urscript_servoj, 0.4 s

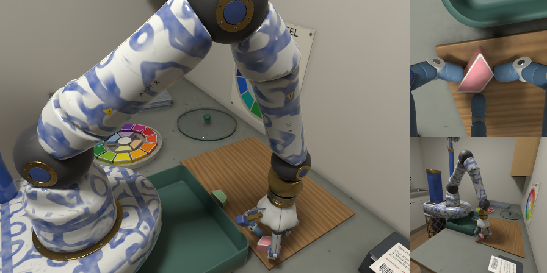R joints 31 42 10 116 -17 23 -58, 437 -155 32, 0 0 -100, 63 78 0, 37, tips 0 -26 133, 23 14 133, -23 13 133. Torso joints 582. Base. Camera 71 -413 614, 45 69 -56, 85 -53 3
servoj([0.5424, 0.7396, 0.1791, 2.0241, -0.3020, 0.4046, -1.0201])
rq_move(189)
set_thumb([0.000, -0.026, 0.133])
set_index([0.023, 0.014, 0.133])
set_middle([-0.023, 0.013, 0.133])
set_torso([0.582])
set_base([0.000, 0.000, 0.0000])

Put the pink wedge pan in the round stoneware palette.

servoj([0.5397, 0.7460, 0.1764, 2.0225, -0.3036, 0.3997, -1.0181])
rq_move(229)
set_thumb([0.000, -0.021, 0.131])
set_index([0.015, 0.008, 0.130])
set_middle([-0.014, 0.009, 0.130])
set_base([0.000, 0.000, 0.0003])
